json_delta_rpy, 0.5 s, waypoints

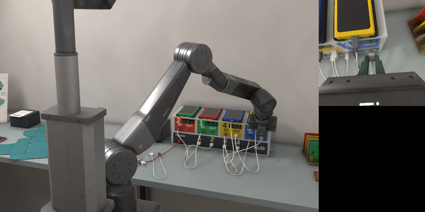R 641 -436 112, 55 -2 -84, -3 -100 0, 15. Base. Camera -848 -440 641, 92 29 -27, 31 -95 1

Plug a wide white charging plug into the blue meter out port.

{"arm": {"position": {"x": 6.4, "y": 1.3, "z": -9.2}, "rotation": {"roll": 0.0, "pitch": 0.1, "yaw": 0.3}, "grip": 0.00}, "base": {"forward": 0.4, "left": 0.0, "turn_left": 0.0}}
